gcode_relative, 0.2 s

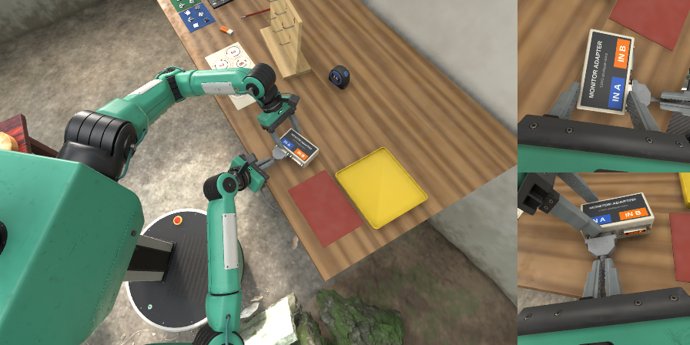R 409 375 32, 45 69 -57, 84 -54 0, 6. L 458 468 46, 44 -29 -85, -55 -84 0, 69. Camera 515 57 765, -16 35 -92, 97 20 -10

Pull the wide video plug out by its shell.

T1 G91 G1 X0.0 Y0.0 Z0.0 A0.0 B0.0 C0.0 S0.4
T2 G91 G1 X0.0 Y0.0 Z0.0 A0.0 B0.0 C0.0 S59.5
